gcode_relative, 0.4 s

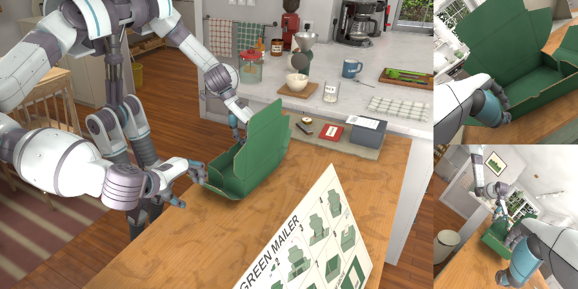R 607 -416 116, 20 43 -88, 8 89 45, 63, tips 21 16 153, 30 99 154, 5 100 154. L 589 -26 70, 1 0 -100, -100 9 -1, 50, tips 21 -49 153, 31 -66 149, 6 -173 141. Base. Camera 1045 -1024 725, -42 74 -52, 88 48 -2

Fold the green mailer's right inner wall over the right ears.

T1 G91 G1 X9.0 Y41.6 Z-23.7 A8.2 B-2.6 C1.1 S62.6
T2 G91 G1 X0.0 Y0.0 Z0.0 A0.0 B0.0 C0.0 S34.7
